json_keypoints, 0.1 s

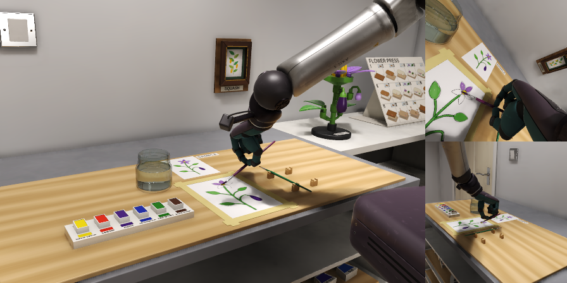R 527 203 46, 11 -26 -96, 94 33 2, 0, tips 17 37 106, 19 53 109, 7 44 65, -10 42 58, -21 40 53. Base. Camera -306 469 359, 94 -20 -28, -19 -98 4
{"arm": {"points": [513.4, 233.3, 161.2, 517.1, 199.2, 45.7, 535.9, 205.9, 46.1], "thumb": [17.5, 36.9, 106.4], "index": [19.3, 52.6, 108.5], "middle": [6.5, 44.2, 64.6], "ring": [-10.4, 42.4, 57.7], "little": [-21.0, 39.9, 53.2]}, "base": [0.0, 0.0, 0.000]}

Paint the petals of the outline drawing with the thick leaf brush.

{"arm": {"points": [508.4, 240.2, 161.3, 511.9, 206.1, 45.9, 531.2, 213.0, 46.2], "thumb": [17.7, 40.3, 105.0], "index": [20.0, 48.5, 106.2], "middle": [6.5, 44.4, 65.3], "ring": [-10.6, 42.6, 57.2], "little": [-20.3, 39.9, 53.6]}, "base": [-0.2, -0.1, 0.000]}
